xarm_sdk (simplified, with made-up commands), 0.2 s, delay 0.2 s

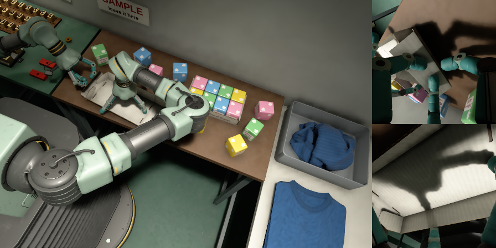R 431 -127 26, 0 11 -99, -91 -41 -5, 142, tips 0 -100 133, 77 45 141, -87 51 137. L 448 46 41, -6 -57 -82, 8 82 -57, 24, tips 0 20 132, 17 -10 132, -17 -10 132. Base. Camera 5 -469 907, 44 8 -90, 36 -93 9
right.set_servo_cartesian([431.5, -126.7, 25.8, -177.2, 5.4, -65.5])
right.set_gripper_position(850)
right.move_thumb(0.0, -100.1, 133.4)
right.move_index(77.0, 44.6, 140.8)
right.move_middle(-86.8, 50.9, 137.4)
left.set_servo_cartesian([448.1, 46.5, 41.0, -145.1, -0.3, 174.2])
left.set_gripper_position(144)
left.move_thumb(0.0, 20.2, 132.4)
left.move_index(17.4, -9.5, 132.4)
left.move_middle(-17.3, -10.1, 132.5)
base.move(0.0, 0.0, 0.0)

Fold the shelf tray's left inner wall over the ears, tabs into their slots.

right.set_servo_cartesian([431.1, -126.8, 15.3, -175.7, 8.0, -65.3])
right.move_thumb(0.0, -99.2, 133.8)
right.move_index(76.3, 44.0, 141.0)
right.move_middle(-89.5, 51.3, 133.7)
left.set_servo_cartesian([446.5, 34.8, 41.0, -144.7, 0.1, 174.2])
left.set_gripper_position(146)
left.move_index(17.7, -9.6, 132.6)
left.move_middle(-17.5, -10.4, 132.8)
base.move(0.1, -0.2, 0.0)
